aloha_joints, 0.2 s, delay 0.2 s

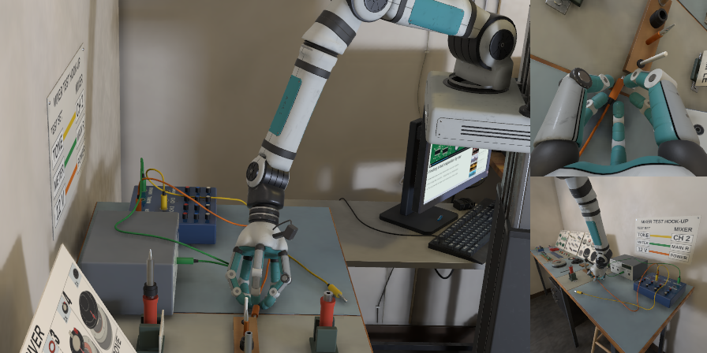R joints -39 65 92 -86 -32 145, 459 495 27, -5 64 -77, 97 -16 -20, 33, tips 0 -24 146, 24 -8 146, 14 20 146, -14 20 146, -24 -7 146. Torso joints 838. Camera 243 1944 853, 13 -92 -36, -99 -16 5
[-0.678, 1.134, 1.610, -1.502, -0.564, 2.534, 0.21, 0.000, -0.024, 0.146, 0.024, -0.008, 0.146, 0.014, 0.020, 0.146, -0.014, 0.020, 0.146, -0.024, -0.007, 0.146, 0.838]

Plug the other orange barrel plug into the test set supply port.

[-0.673, 1.140, 1.610, -1.497, -0.566, 2.523, 0.15, 0.000, -0.019, 0.147, 0.019, -0.006, 0.147, 0.012, 0.016, 0.147, -0.011, 0.015, 0.147, -0.020, -0.006, 0.147, 0.838]
